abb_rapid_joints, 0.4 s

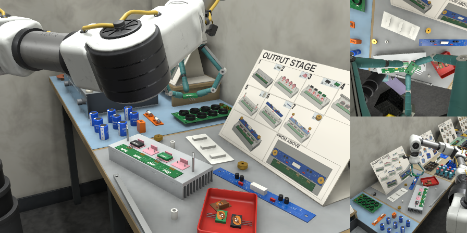R joints 96 77 -69 108 -85 107 -34, 451 -367 962, 1 0 -100, -42 -91 -1, 36, tips 0 -21 166, 23 12 167, -23 12 167. Torso joints 250. Base. Camera -59 -1003 1246, 55 75 -36, 80 -59 0
MoveAbsJ [95.6,76.9,-69.3,108.1,-85.1,107.3,-33.5], vmax, fine, tool0;
g_MoveTo 36.0;
Set_thumb [0.0,-21.4,165.7];
Set_index [22.9,11.7,167.1];
Set_middle [-23.2,11.8,167.2];
Set_torso [249.5];
Set_base [0.0,0.0,0.0];

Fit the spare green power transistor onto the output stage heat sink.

MoveAbsJ [86.7,88.1,-72.7,114.6,-88.2,96.3,7.9], vmax, fine, tool0;
g_MoveTo 21.5;
Set_thumb [0.0,-21.4,165.8];
Set_index [18.0,10.7,165.3];
Set_middle [-18.3,10.8,165.4];
Set_base [0.0,-0.1,0.0];
